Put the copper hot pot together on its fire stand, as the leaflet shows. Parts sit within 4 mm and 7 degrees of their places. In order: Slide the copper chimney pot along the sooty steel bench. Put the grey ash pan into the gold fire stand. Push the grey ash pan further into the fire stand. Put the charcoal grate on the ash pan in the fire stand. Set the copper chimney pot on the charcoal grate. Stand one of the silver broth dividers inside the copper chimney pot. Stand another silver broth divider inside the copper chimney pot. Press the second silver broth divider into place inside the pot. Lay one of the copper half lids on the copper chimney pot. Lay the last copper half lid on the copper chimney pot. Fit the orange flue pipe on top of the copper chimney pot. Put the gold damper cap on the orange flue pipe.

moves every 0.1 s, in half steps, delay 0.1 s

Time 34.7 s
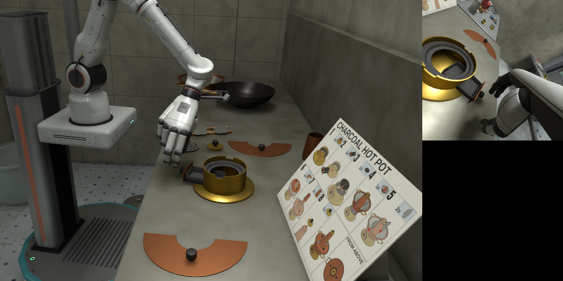C524 R474632512481598507471501404074t521518677i534614678m509614678r486557594l469555585e417501566

R520530510
R532514497
R538504490
R536502490
R534500489
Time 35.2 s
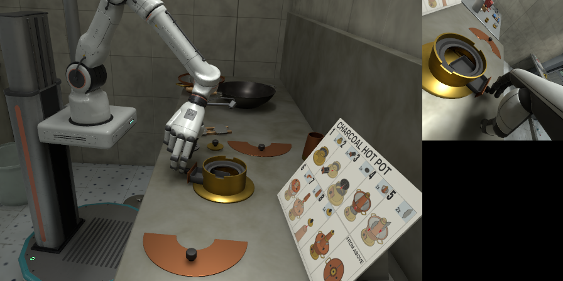C524 R481638512480598507470501404075t521518677i533614678m509614678r486557594l469555585e424505565

R532500490
R525500493
R518498497
R509498498
hold
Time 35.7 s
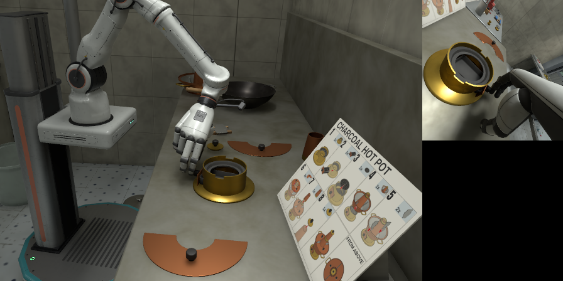C524 R488638511480598507470501404075t521518677i533615678m509614678r486557594l469555585e429508563

hold
hold
R489484503t500505500i500496500m500495500
R480472511499500498500t500510500i500490500m500490500
R479468536497502495500t500512500i500488500m500488500
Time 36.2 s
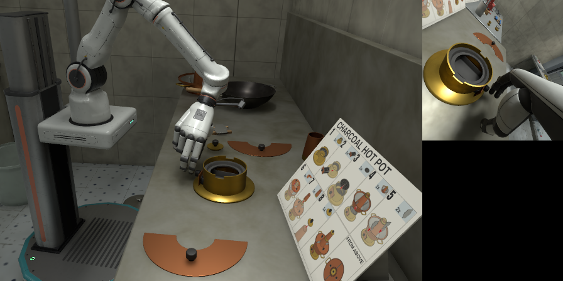C524 R487636511481598507471501404069t522521677i534612678m509611678r486557594l469555585e428508564

R482472563498504493500t500511500i500488500m500488500
R486478585497508489500t500510500i500488500m500488500
R487484596498512487500t500509500i500489500m500489500
R486488600497516489500t500510500i500495500m500495500
R485492602497516489500t500503500i500496500m500497500
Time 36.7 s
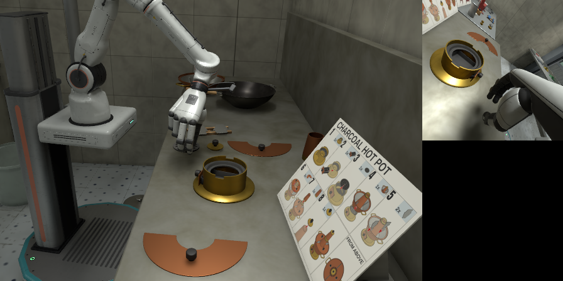C524 R484630531491600504464501407033t522538677i534592678m509592678r486557594l469555585e418501572

R484496599497514489500t500503500
R482500599498512491500t500502499m500497499
R482506591500506494500t501511497i499495498m500494498r500500497l501500497
R484510577t500501500i500501500m500501500r500500501l501500500
R488514555502500501500i500501501m500502501r500500501
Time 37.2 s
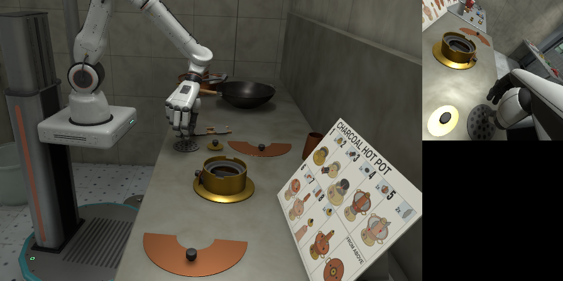C524 R480630556500600500455500411019t522547675i533587677m509587677r486557592l470556583e412499580

R492516533
R496512515
R499504504502498501500
hold
hold
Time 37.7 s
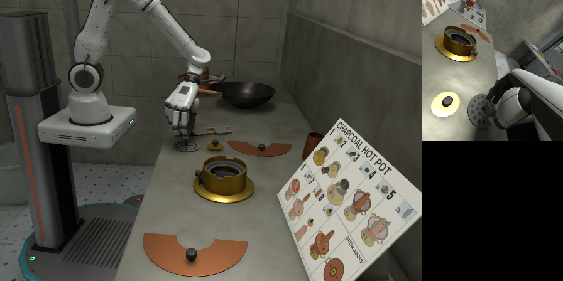C524 R479633563500600500456500410025t522543676i534590679m509590678r486557594l470555585e414499583

hold
hold
R499500498
hold
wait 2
R500516500
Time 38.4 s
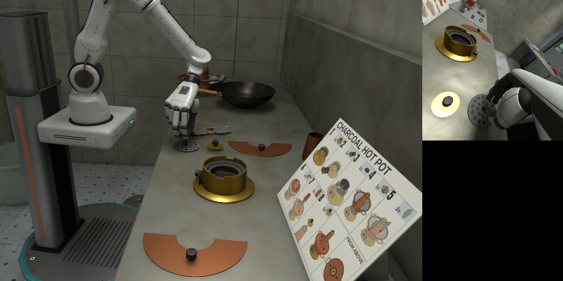C524 R479633563500600500456500410025t522543676i534590679m509590678r486557594l470555585e414499583

R501532498
R501536498
R500530500
R498518499
hold
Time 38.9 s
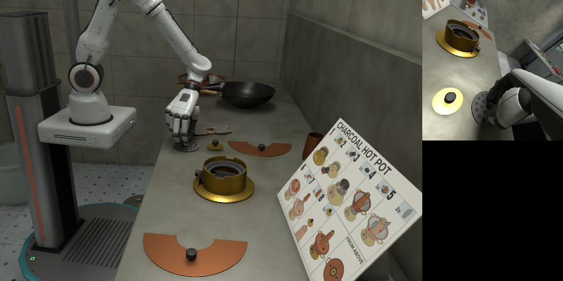C524 R479641563500600500456500410025t522543676i534590679m509590678r486557594l470555585e419502583

R498498499
Rt500502500i500496499m500497500
Rt500505500i500493499m500495500
Ri500494500m500495500
Rt499504500i500496500m500495500
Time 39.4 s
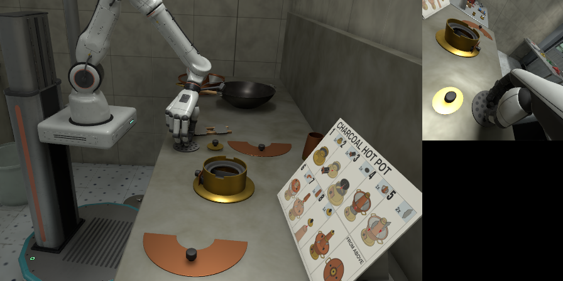C524 R479641563500600500456500410018t522546676i534585678m509586678r486557594l470555585e419502584

Rt499504500i500495500m500495500
Rt500504500i500495500m500494500
Rt500504500i500495500m500494500
Rt500504500i500500499m500494500
Rt500500499i500499500m500499500
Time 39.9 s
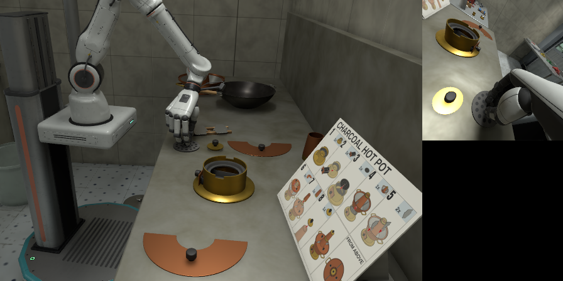C524 R479641563500600500456500410006t521551677i534578678m509578679r486557594l470555585e419502584

Rt501506498i499497499m500498498r500500499l500500499
Rt501510497i499494499m499496497r500500496l500500496
Rt501509498l501500496
Rt501509497i499495498r500500496l501501496
Rm500496498r500500496l501501496
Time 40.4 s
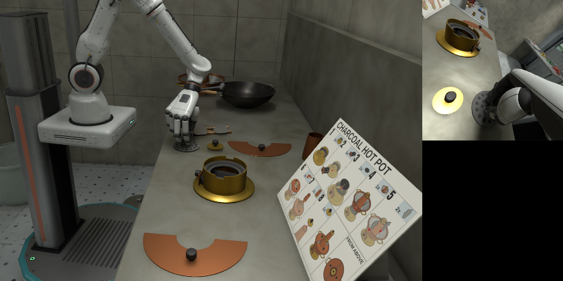C524 R479641563500600500456500410003t522553676i534578678m509577678r486557590l470556581e419502584

Rt501509497i499495498m500495498r500500496
Rr500501496l500501497
Rr500501496l500501497
R499494498
R499480498t500510497i498494498r499501496l500501497
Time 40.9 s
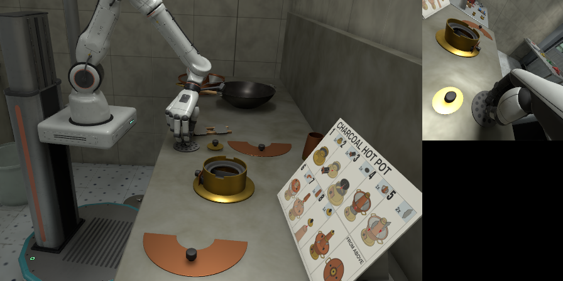C524 R479641563500600500456500410002t522553676i534577678m509576677r486558584l470557575e419502584

R502462494t500511497
R512448474t500512497i498493498m500495498r499501497l500501498
R523440448500498500500t501513496i498492497m500494497r500502498l500501499
R534440425500494500500
R540448412500494500500r500502499
